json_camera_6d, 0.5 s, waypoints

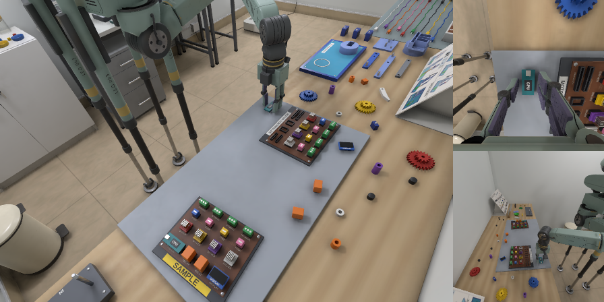R 155 -167 840, 10 65 75, 75 44 -49, 36. Base. Camera 570, -10 -65 -75
{"arm": {"position": [0.155, -0.167, 0.840], "rotation": [0.649, -0.614, 0.449, 0.754, 0.442, -0.485], "gripper": 0.036}, "base": [0.000, 0.000, 0.000]}

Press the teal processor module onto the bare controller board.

{"arm": {"position": [0.155, -0.167, 0.840], "rotation": [0.649, -0.614, 0.449, 0.753, 0.436, -0.492], "gripper": 0.013}, "base": [0.000, 0.000, 0.000]}
